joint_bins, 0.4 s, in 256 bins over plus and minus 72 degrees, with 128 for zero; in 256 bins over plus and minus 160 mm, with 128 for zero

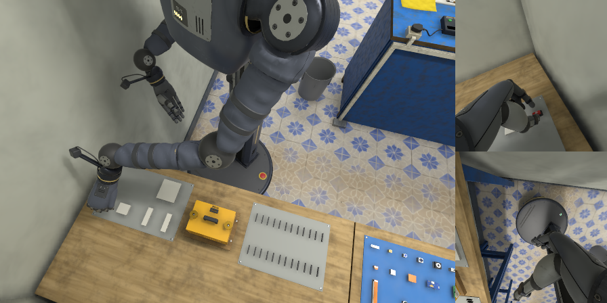R joints -45 9 0 122 39 -75 95, 175 -113 71, 9 92 -37, -8 -36 -93, 96, tips 15 -12 123, 21 106 124, 4 106 125, -13 107 122, -28 104 102. L joints 31 -3 -62 59 -13 -62 101, 564 -63 44, 15 -27 -95, -88 -48 0, 6, tips 15 -31 125, 16 -61 126, 6 -44 74, -10 -40 66, -21 -39 60. Torso joints 876. Base. Camera 424 392 847, -31 -30 -90, -68 73 -1

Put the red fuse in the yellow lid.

128 128 128 128 128 128 128 255 128 128 128 128 128 128 128 128 128 128 128 128 128 128 128 130 129 124 124 130 134 129 18 128 128 128 128 128 128 128 128 128 128 128 128 128 128 128 128 128 128 128
